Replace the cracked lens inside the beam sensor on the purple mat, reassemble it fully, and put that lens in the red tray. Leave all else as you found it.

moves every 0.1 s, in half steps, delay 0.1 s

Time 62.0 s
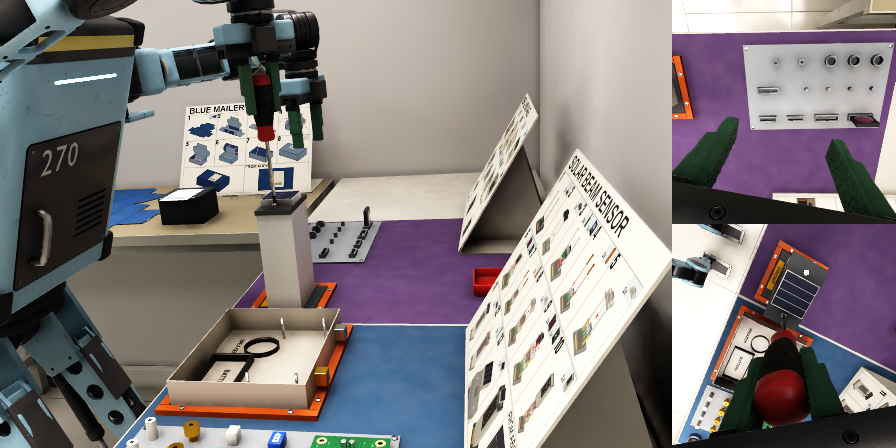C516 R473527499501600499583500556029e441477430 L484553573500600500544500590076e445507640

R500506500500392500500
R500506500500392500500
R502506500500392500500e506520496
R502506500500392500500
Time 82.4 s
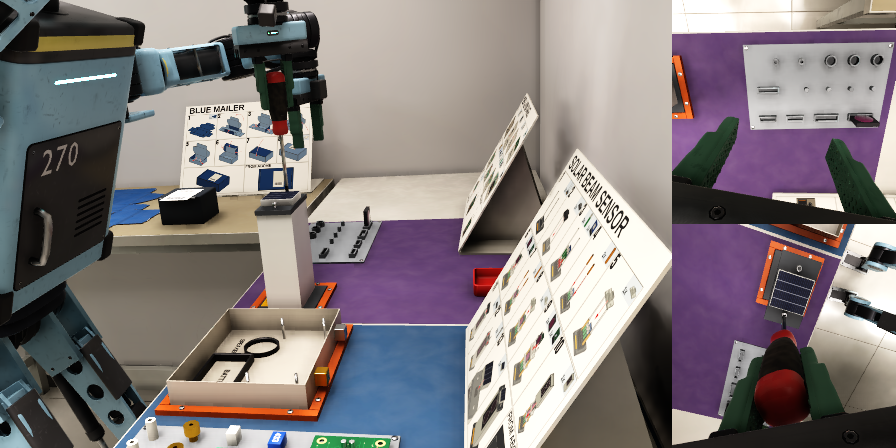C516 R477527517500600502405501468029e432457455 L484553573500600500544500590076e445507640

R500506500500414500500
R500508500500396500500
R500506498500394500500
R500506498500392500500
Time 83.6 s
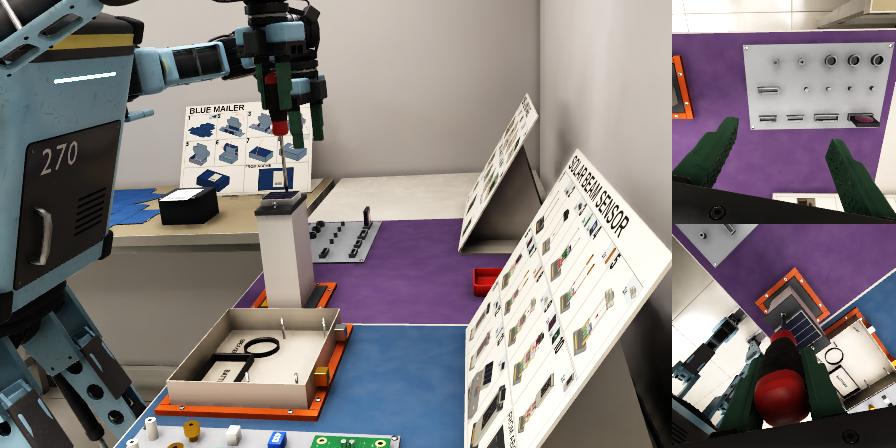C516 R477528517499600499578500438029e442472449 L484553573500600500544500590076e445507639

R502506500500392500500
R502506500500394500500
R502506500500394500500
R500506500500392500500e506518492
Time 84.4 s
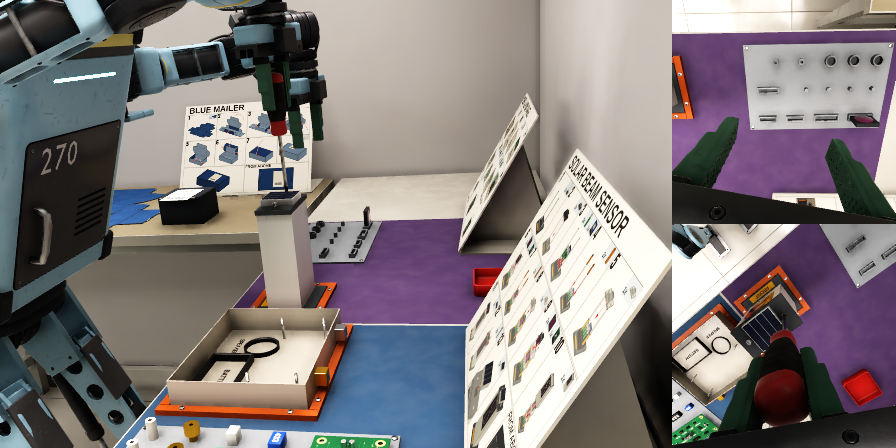C516 R477528517501600498559500581029e445481447 L484553573500600500544500590076e445507640

R502506500500392500500
R502506498500392500500e504512494
R500506500500400500500
R500506500500438500500
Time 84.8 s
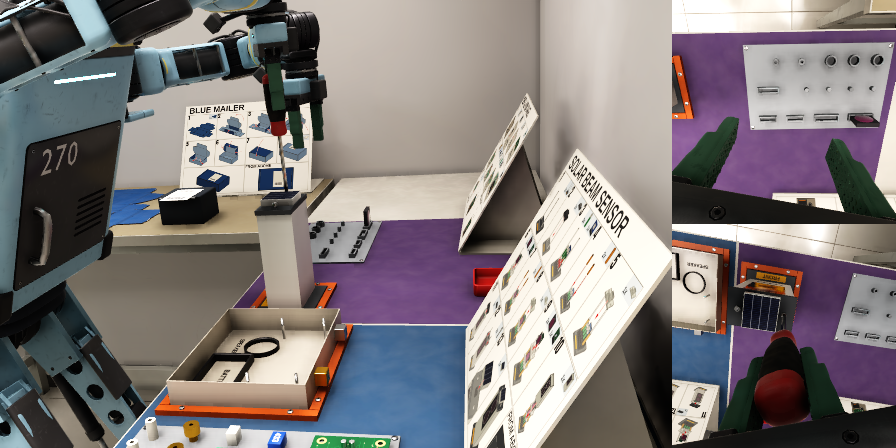C516 R477528517502600500473500596029e447484447 L484553573500600500544500590076e445507639

hold
R502506500500496500500
hold
R502504500
R502496500
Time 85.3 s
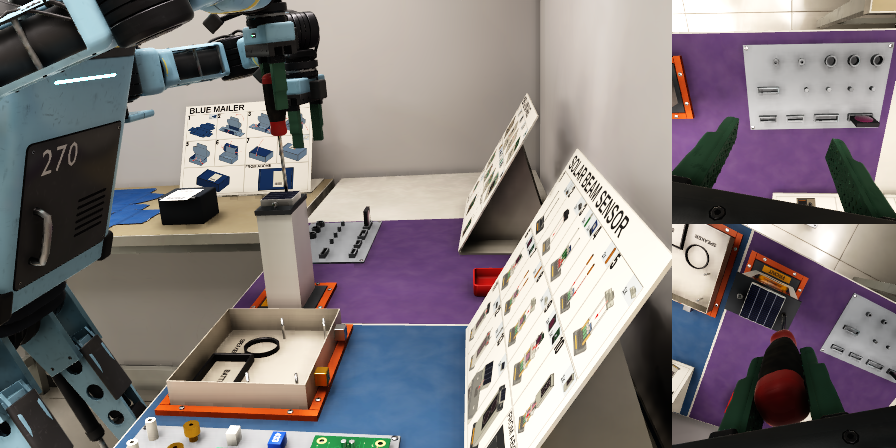C516 R477528517502600500456501590029e447485447 L484553573500600500544500590076e445507640

R500486500500506500500
R500486498500544500500
R500492498500586500500
R500496500500602500500
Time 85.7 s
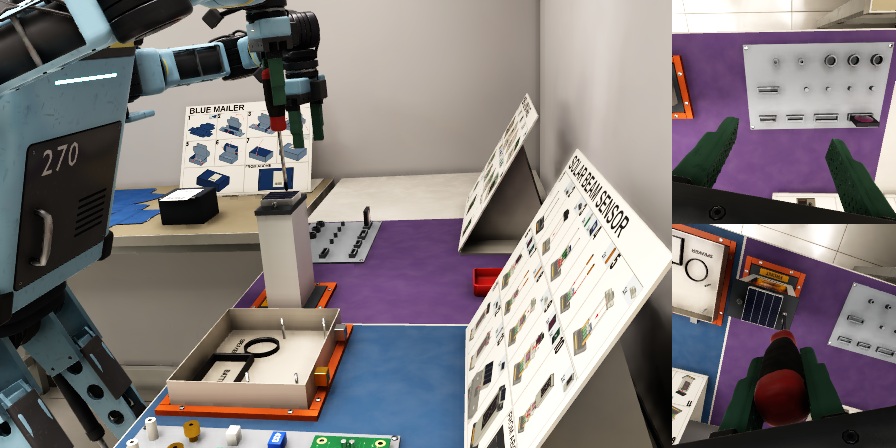C516 R477526517502600500478501598029e447484447 L484553573500600500544500590076e445507640

R500498500500604500500
R500498500500606500500
R500500500502606502500
R500500500502604500500e492478500
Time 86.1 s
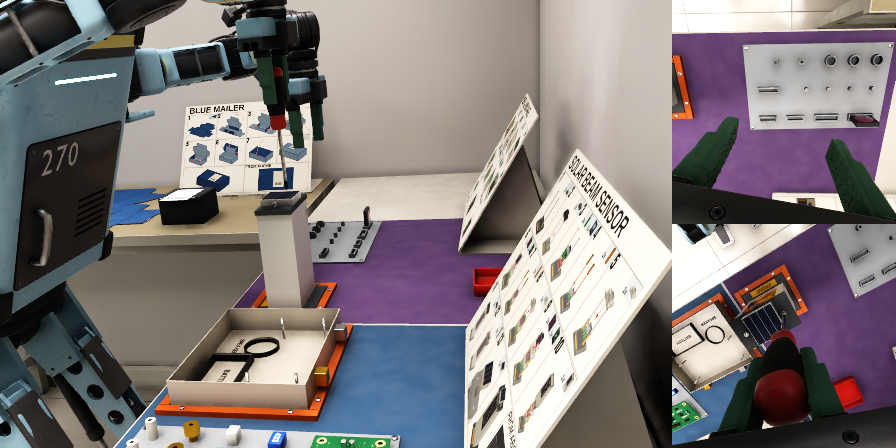C516 R477525517501600499555501583029e445481448 L484553573500600500544500590076e445507640

R500500498500606500500
R500498500500606500500
R500500500500606502500
R500500500500606502500
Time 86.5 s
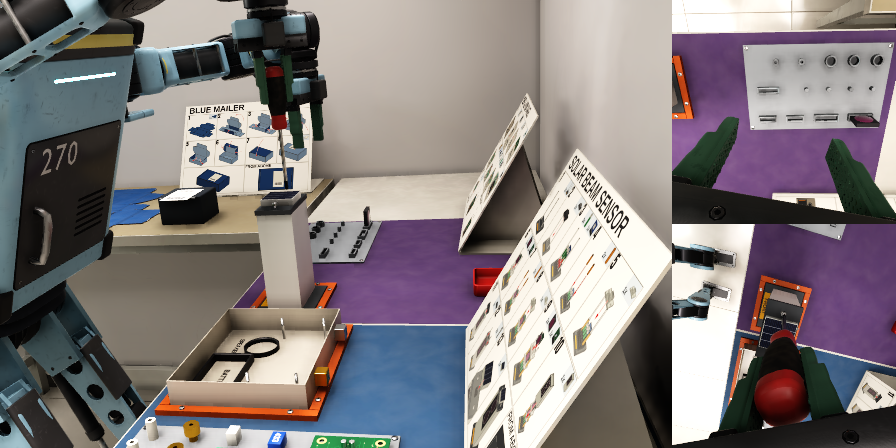C516 R477525517500600499598500518029e444476448 L484553573500600500544500590076e445507640

R500500500500604500500
R498500500500604500500e488474505
R498500500500606500500
R500498502500606500500
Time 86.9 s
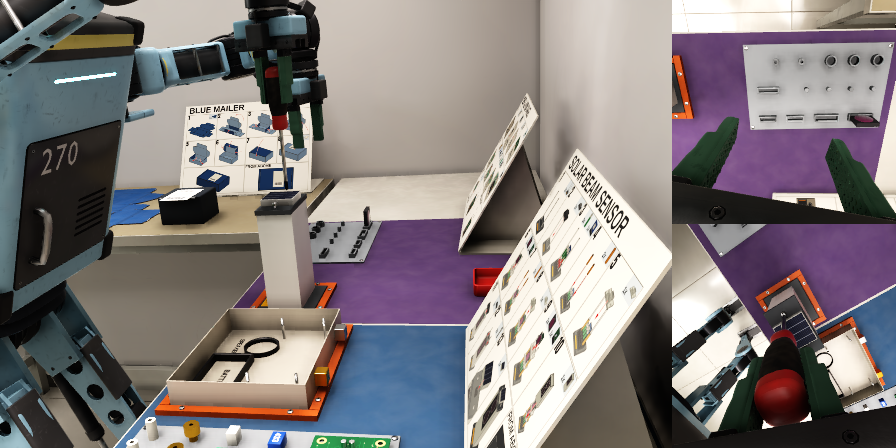C516 R477525516499600499581501441029e442472449 L484553573500600500544500590076e445507640

R500500502500606500500
R500500500500606500500
R500500500498604502500
R500498500500604502500e483470515
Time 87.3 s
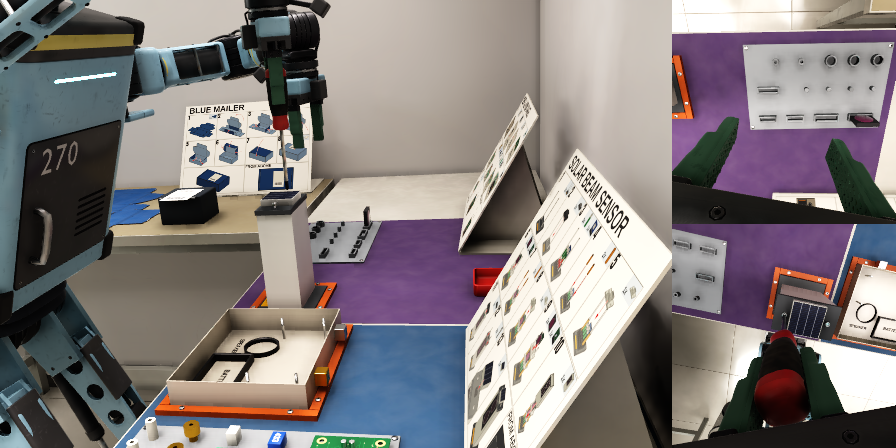C516 R477525517499600500513500401029e439467450 L484553573500600500544500590076e445507640

R500500500500606500500
R500500500500606500500
R500502500500606500500
R500502500498604500500
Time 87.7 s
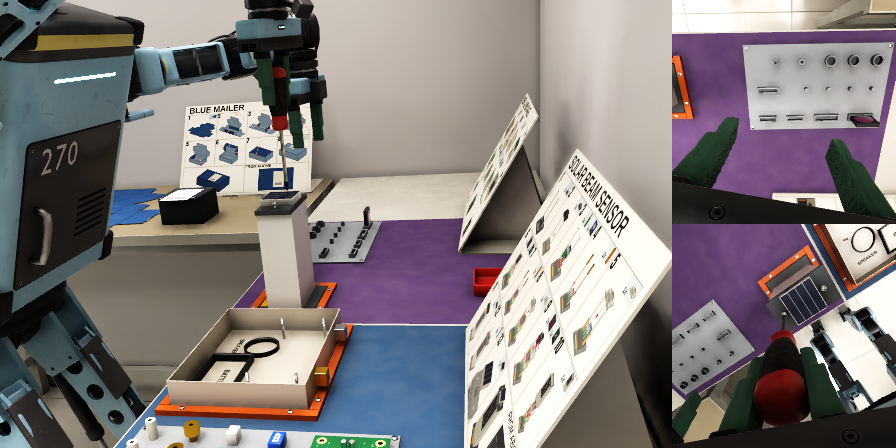C516 R477525517499600501445501416029e435461452 L484553573500600500544500590076e445507640

R500502500498598502500
R500504500500562500500
R500506500
R500508500500502500500
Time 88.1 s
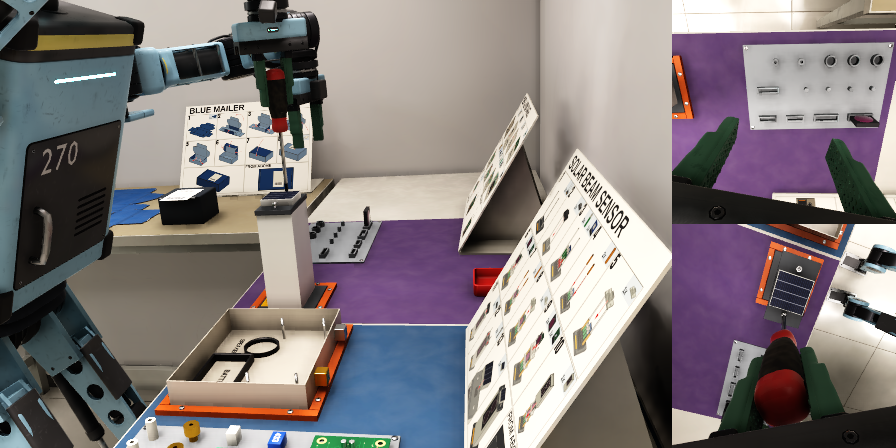C516 R477526517500600501405501468029e432457455 L484553574500600500544500590076e445507640

R500512500500492500500
R500510500500456500500
R500506498500416500500
R502508498500396500500
